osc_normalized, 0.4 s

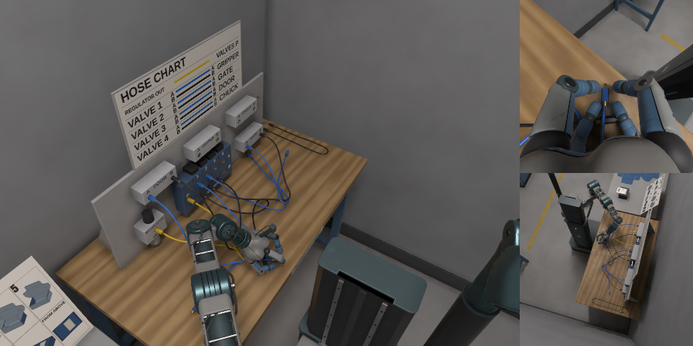R -318 -317 28, -44 48 -76, 88 8 -46, 36, tips 0 -28 157, 28 0 158, 0 27 156, -26 0 157. Base. Camera 357 42 1146, -61 -39 -69, -54 84 1

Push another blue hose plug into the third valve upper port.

[0.001, -0.004, -0.015, 0.000, 0.000, 0.000, 0.55, 0.000, 0.015, 0.003, -0.020, 0.000, 0.000, 0.000, -0.014, 0.000, 0.016, 0.000, 0.005, 0.000, 0.000, 0.000]
